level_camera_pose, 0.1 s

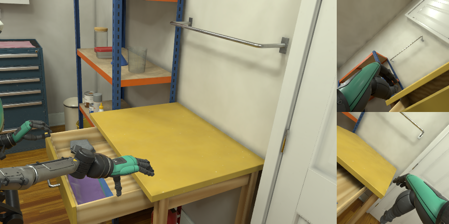R -70 575 801, 32 91 26, 71 -42 57, 96, tips 15 -10 124, 21 104 125, 4 105 126, -13 105 122, -27 100 105. L -485 624 1184, 83 31 46, -27 95 -16, 2, tips 15 -36 124, 21 -55 125, 4 -52 125, -13 -52 121, -28 -54 109. Base. Camera 1515, 3 38 92, 100 -7 0
R482644450532591526571458557096t500500500i500500500m500500500r500500500l500500500 L379656546583531546473595484002t500500500i500500500m500500500r500500500l500500500 B500500500

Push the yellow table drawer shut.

R482644450532591526570458557096l499503498 L373663543583530546474595485000t500496500i500504500m500501500r500501500l500501500
